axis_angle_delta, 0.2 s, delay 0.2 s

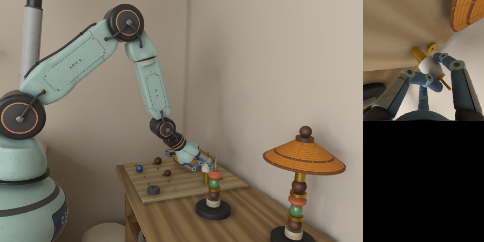R 542 175 889, 67 21 -71, 68 21 70, 45, tips 0 28 102, 28 16 151, -27 15 151. Base. Camera 256 -797 1265, 19 96 -19, 98 -19 3

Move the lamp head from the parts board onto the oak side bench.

position: 0.0 -0.1 1.4; rotation: -0.03 0.10 -0.99 0.3; gripper: 2.9; thumb: 0.0 0.0 0.0; index: -0.8 -0.2 0.0; middle: 0.7 -0.2 0.0
base: 0.0 0.0 0.0
